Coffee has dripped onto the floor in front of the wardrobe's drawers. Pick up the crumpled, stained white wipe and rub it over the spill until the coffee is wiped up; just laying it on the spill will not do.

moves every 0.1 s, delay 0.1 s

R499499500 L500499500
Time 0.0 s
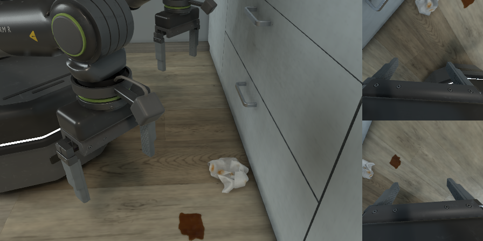C535 R477579329500600500434500425110e413532363 L498581431500600500434500425110e450551480

L502502497500498499500
L506506492500494498500
L511511485499490496500
L516515479498487495500
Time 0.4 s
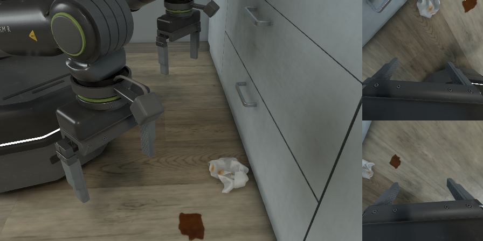C535 R477579329500600500434500425110e413532363 L501584428503600500440501420110e449551476

L518517476498484494500
L519518476499484493500
L519518476499484493500
L519518476498483493500
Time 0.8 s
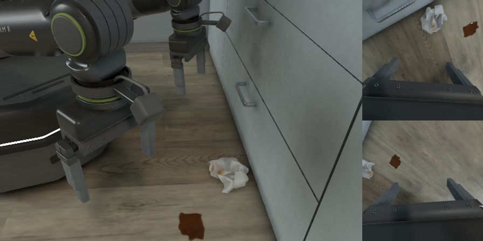C535 R477579329500600500434500425110e413532363 L509593417512599500462504408110e450551466

L519518476498483493500
L519518477498484494500
L519517476498484494500
L519517477498484493500
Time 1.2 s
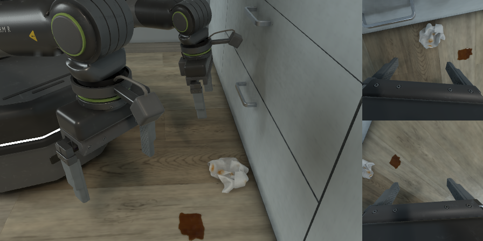C535 R477579329500600500434500425110e413532363 L518601407521598501486504401110e454550457

L519517477498484493500
L518518477498484493500
L518516478499484494500
L516515480499486495500
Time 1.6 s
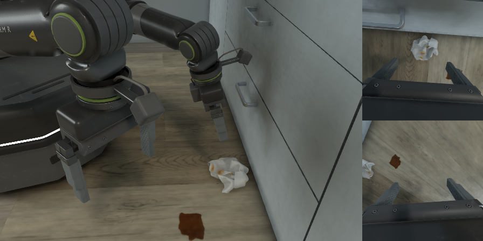C535 R477579329500600500434500425110e413532363 L526609397529596506511503401110e461546446

L513511483498489495500
L509508488499492496500
L505504493499495498500
L502501497
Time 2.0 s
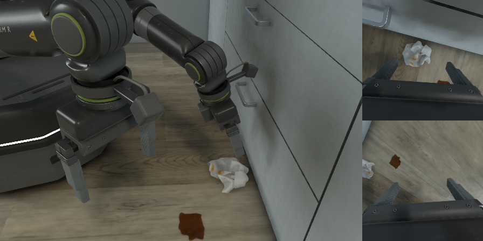C535 R477579329500600500434500425110e413532363 L531614391533594509524500403110e466542439

hold
hold
hold
hold
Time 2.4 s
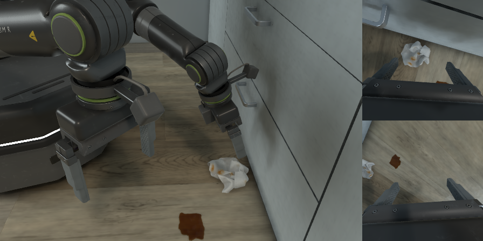C535 R477579329500600500434500425110e413532363 L531614391533594508524500403110e466542439

hold
L499499501
hold
hold
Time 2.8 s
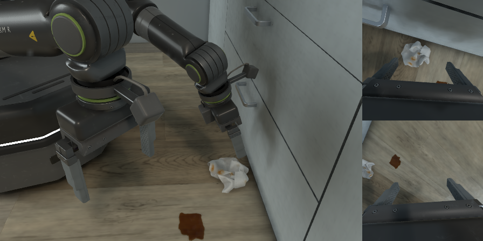C535 R477579329500600500434500425110e413532363 L531614391533594508524500403110e466542439

hold
R500502500 L500501500
R500508500e501508499 L500507500e501507498
R499515500e500517499 L500515500e501517499
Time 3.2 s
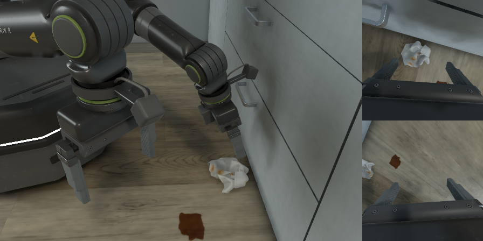C535 R477581329500600500434500425110e413534363 L531615391533594508524500403110e466543439

R499522500e500522499 L499522501e501521499
R500526500e500521499 L500525500e502519497
R500524500e500520499 L500524500e503519497
R500520500e500520499 L500520500e501520499
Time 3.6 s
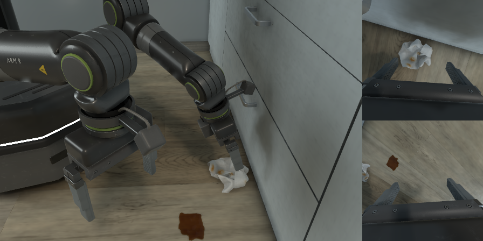C535 R477593329500600500434500425110e413543363 L531627391533594508524500403110e466552439

R500518500e500520499 L500518500e500520499
R500519501e500520499 L500519500e501520499
R499520501e500520499 L500520500e501520499
R499518500e500520499 L500517500e500520499
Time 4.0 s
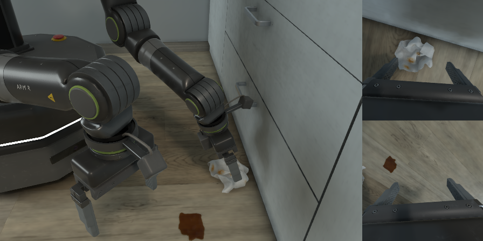C535 R477601329500600500434500425110e413552363 L531635391533594508524500403110e466561439

R500512500e501518499 L500511500e499520500
R500504500
hold
hold
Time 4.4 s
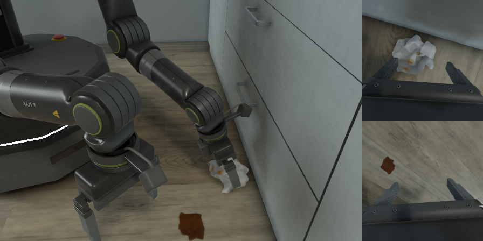C535 R477604329500600500434500425110e413557363 L531638391533594508524500403110e466567439

hold
hold
L503507508
L506516514500499499500
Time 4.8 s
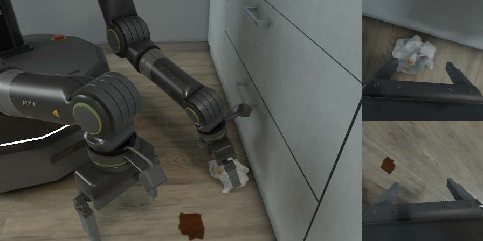C535 R477604329500600500434500425110e413557363 L531639392533594508524500403110e466566440

L506522516
L506521514500500500460
L504518509500500500460
L502513505500500500460
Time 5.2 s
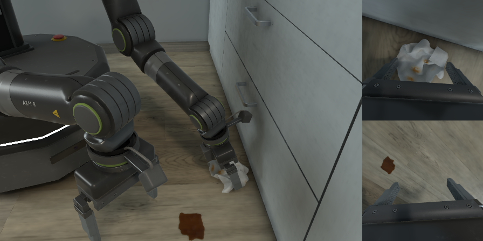C535 R477604329500600500434500425110e413557363 L534650398533594509525500403110e470566441

L501506502
hold
L500500501500500500490
L499501501500500500490
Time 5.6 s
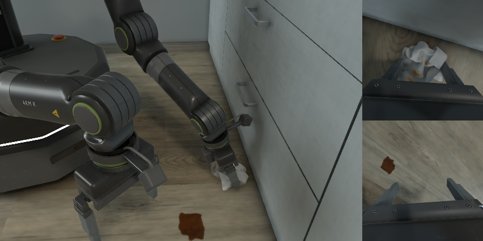C535 R477604329500600500434500425110e413557363 L534650398533594509525501403071e471565440

L499501500499500500490
L499501500499500500490
L499501501500500500490
L499501500500500500490
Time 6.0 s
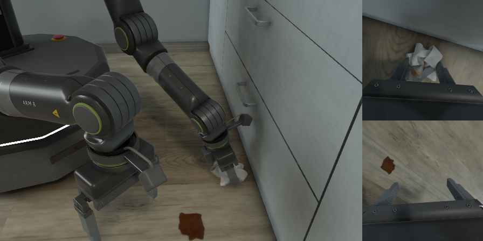C535 R477604329500600500434500425110e413557363 L534650399533594509525501403059e471565440

L499501500499500500490
L499501500499500500490
L499501500500500500490
L499501499500500500490
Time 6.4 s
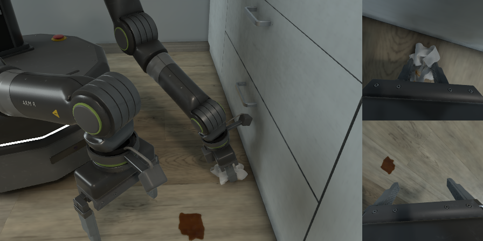C535 R477604329500600500434500425110e413557363 L534650399533594509525501403040e471565440

L499501500499500500490
L499501500499500500490
L499501500499500500490
L499501499499500500490
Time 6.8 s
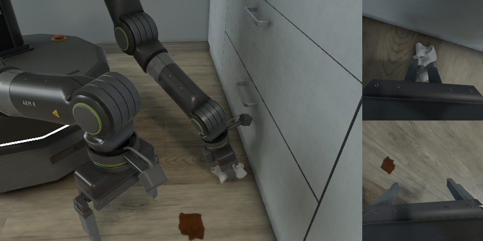C535 R477604329500600500434500425110e413557363 L534650399533594509525500403021e471565440

L499501500500500500490
L499501500500500500494
L499501500499500500494
hold
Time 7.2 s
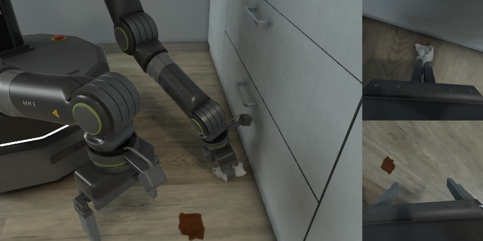C535 R477604329500600500434500425110e413557363 L534650399534594509525500403004e471565440

hold
L496492496500503500500
L493481492500505500500
L490470484500508500500
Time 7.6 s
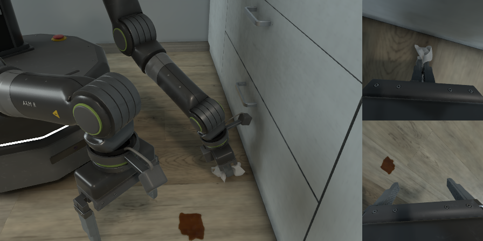C535 R477604329500600500434500425110e413557363 L533646397534594508522500402004e468567442

L486467478500512500500
L488476480500515499500
L493489487500517500500
L495495489500519500500
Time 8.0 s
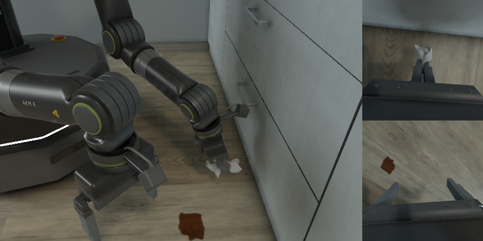C535 R477604329500600500434500425110e413557363 L528637389535594500500500400004e462569442

L495496489500519500500
L493497488500518500500
L493497487499518499500
L493498486499519499500
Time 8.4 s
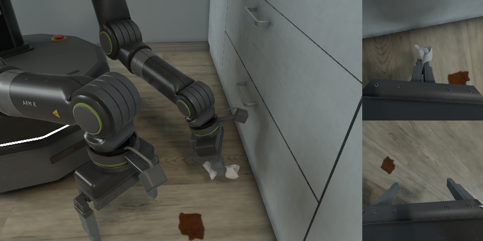C535 R477604329500600500434500425110e413557363 L526636384534594490472500404004e459570443

L493500486500519500500
L493501486500518500500
L493502487500518500500
L494503488499518500500
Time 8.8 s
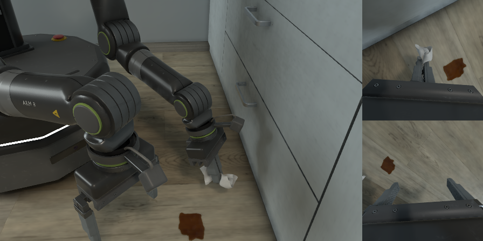C535 R477604329500600500434500425110e413557363 L522637377529594480443500418004e459569442

L494504489499518500500
L494506488500519499500
L493510485500518499500
L492519481500517500500
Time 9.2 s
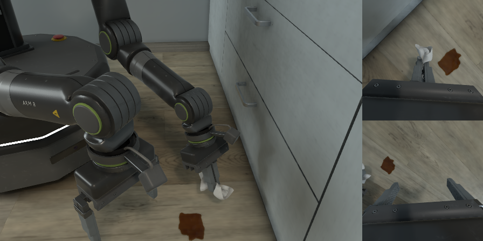C535 R477604329500600500434500425110e413557363 L520640372524593473425500434004e461568440

L491526480500515500500
L494523486500511500500
L496516492499507500500
L499508496
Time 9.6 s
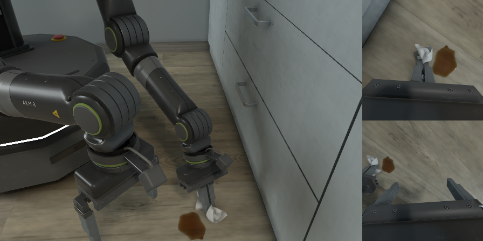C535 R477604329500600500434500425110e413557363 L517650365519593469415500448004e467563432

L499502499500501500500
hold
L499501501
hold
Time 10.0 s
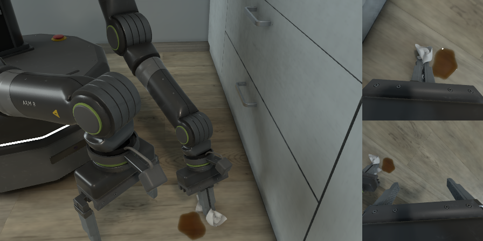C535 R477604329500600500434500425110e413557363 L517650365519593469414500449004e468562431

hold
L498501500
L496500493498499500500
L492500484497499499500
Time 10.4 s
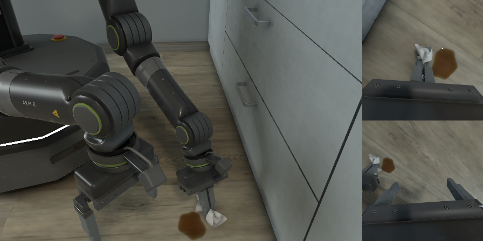C535 R477604329500600500434500425110e413557363 L517650363519593468414500448004e468562431

L484500480497500498500
L476500479497500499500
L470500480
L467500483500500500500
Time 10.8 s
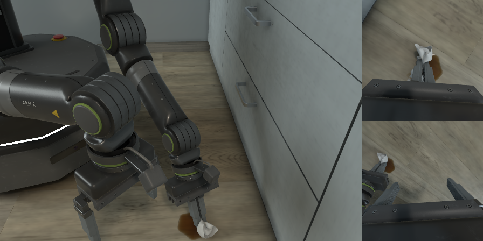C535 R477604329500600500434500425110e413557363 L508650355521591465414500448004e463561426

L468500489502500501500
L472501496503500502500
L480501504504500503500
L488501511504500503500
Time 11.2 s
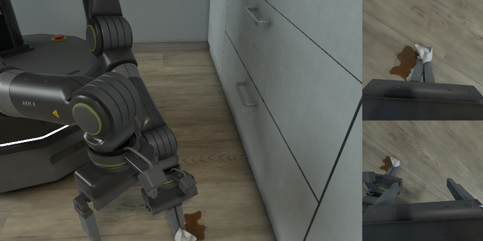C535 R477604329500600500434500425110e413557363 L497650353518593469414500449004e456562424

L500501517504499503500
L511502522504499503500
L522502524503500502500
L528501523
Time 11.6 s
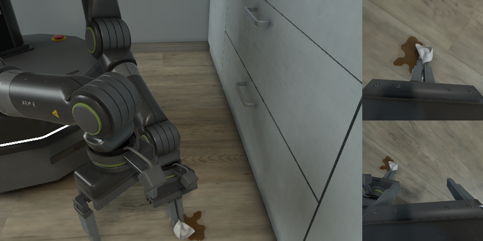C535 R477604329500600500434500425110e413557363 L503650361515595473414499449003e457564429

L532501520
L532501515499500499500
L528501507497500497500
L521500501497500497500
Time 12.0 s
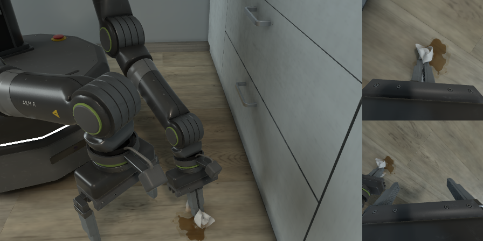C535 R477604329500600500434500425110e413557363 L513650365516594471414499449003e465563432

L510500495497499498500
L499500491498499498500
L486499485498500498500
L476499481
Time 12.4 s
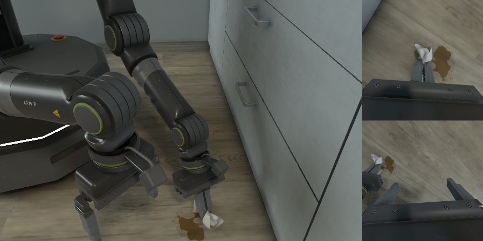C535 R477604329500600500434500425110e413557363 L513650361519593468414500448004e465562429

L471499481
L469500483
L471500487
L475501491501500501500
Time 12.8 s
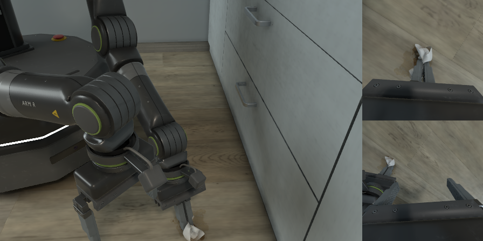C535 R477604329500600500434500425110e413557363 L501650354519593468414500448004e458562425

L484501498502500502500
L493501504502500502500
L504501511502500501500
L514501517502500501500
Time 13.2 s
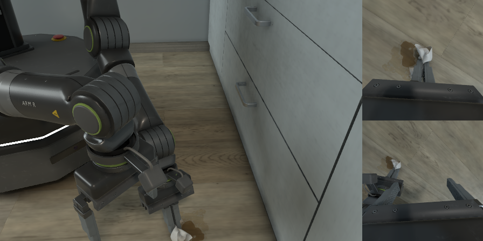C535 R477604329500600500434500425110e413557363 L498650355518594470414500449003e456563425

L524501521
L531501522
L533501520
L533501518
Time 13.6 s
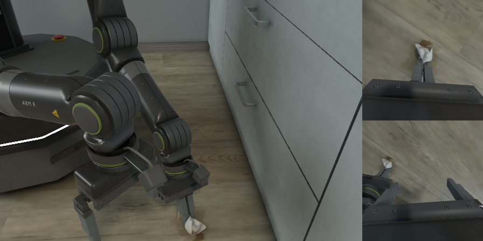C535 R477604329500600500434500425110e413557363 L508650361517594471414499449003e462564430

L534501518500500499500
L535500519499500499500
L531500516
L523500512500500499500
